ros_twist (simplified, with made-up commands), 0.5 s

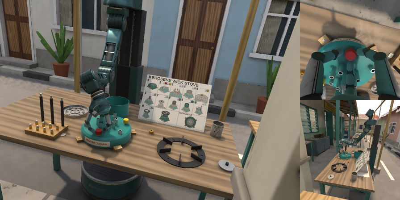R 540 175 92, 0 -1 -100, -20 -98 1, 40, tips 0 -30 152, 25 14 152, -23 13 152. Base. Camera 1279 620 595, -89 -26 -36, -32 94 12

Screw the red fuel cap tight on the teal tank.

twist: {linear: {x: 0.000, y: 0.001, z: -0.013}, angular: {x: 0.00, y: -0.01, z: 1.31}}
gripper: {position: 0.027}
thumb: {thumb_x: 0.000, thumb_y: 0.014, thumb_z: -0.002}
index: {index_x: -0.012, index_y: -0.007, index_z: -0.002}
middle: {middle_x: 0.011, middle_y: -0.007, middle_z: -0.002}
cmd_vel: {linear: {x: 0.000, y: 0.000}, angular: {z: 0.000}}
